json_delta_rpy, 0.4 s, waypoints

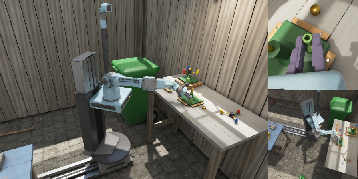R 724 96 75, 89 -15 -42, -16 -99 1, 14. Base. Camera 656 -1247 832, -26 84 -48, 96 30 0

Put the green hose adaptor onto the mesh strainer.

{"arm": {"position": {"x": 0.1, "y": 0.1, "z": -3.9}, "rotation": {"roll": -0.1, "pitch": 0.5, "yaw": 0.0}, "grip": 0.35}, "base": {"forward": -0.1, "left": -0.1, "turn_left": 0.0}}
